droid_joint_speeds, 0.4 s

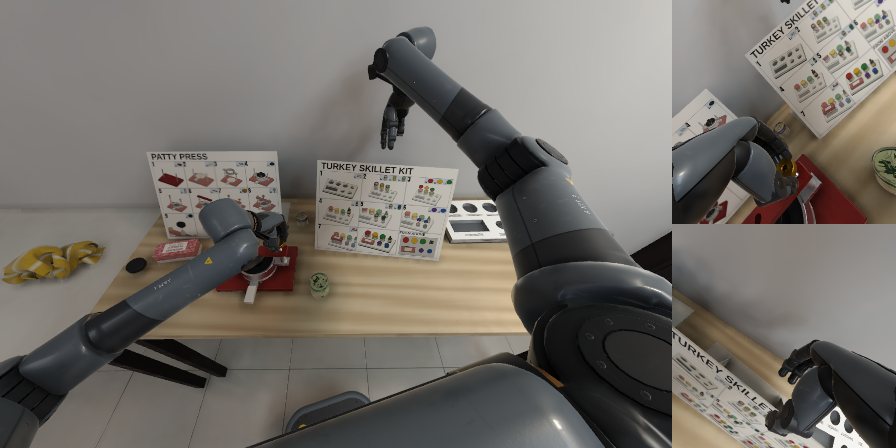R joints 72 52 -43 62 70 -101 39, 674 -332 317, -45 16 -88, 83 -29 -48, 51, tips 17 13 124, 27 80 125, 6 80 124, -13 41 66. L joints 37 44 -52 119 33 -69 42, 538 34 143, 0 -2 -100, -87 49 -1, 21, tips 17 -27 123, 25 -65 124, 6 -64 124, -14 -43 56. Torso joints 792. Base. Camera 126 -21 645, 65 -18 -74, -27 -96 0

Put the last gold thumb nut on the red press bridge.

[0.00, 0.00, 0.00, 0.00, 0.00, 0.00, 0.00, 0.47, 0.000, 0.000, 0.000, 0.000, 0.000, 0.000, 0.000, 0.000, 0.000, 0.000, 0.000, 0.000, -0.03, -0.01, -0.03, -0.03, -0.04, 0.04, 0.00, 0.93, 0.000, 0.000, 0.000, 0.000, 0.000, 0.000, 0.000, 0.000, 0.000, 0.000, 0.000, 0.000, 0.000, 0.000, 0.000, 0.000]
